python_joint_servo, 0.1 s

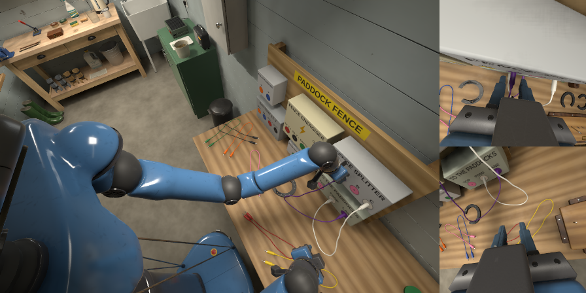R joints -8 -4 131 5 -97 18, 475 -138 223, 48 16 -86, -8 -97 -23, 29. L joints -16 39 81 1 -90 19, 712 28 283, 46 -15 -87, 0 -99 17, 30. Torso joints 803. Base. Camera 277 -117 1024, 12 55 -83, 89 -42 -15
right.servo_j([-0.146, -0.061, 2.284, 0.089, -1.697, 0.322])
right.gripper.move(0.029)
left.servo_j([-0.282, 0.673, 1.407, 0.021, -1.574, 0.324])
left.gripper.move(0.030)
torso.move(0.803)
base.move(0.000, 0.000, 0.000)

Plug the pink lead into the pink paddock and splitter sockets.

right.servo_j([-0.135, -0.094, 2.299, 0.163, -1.658, 0.516])
right.gripper.move(0.042)
left.servo_j([-0.283, 0.600, 1.604, 0.026, -1.658, 0.310])
left.gripper.move(0.034)
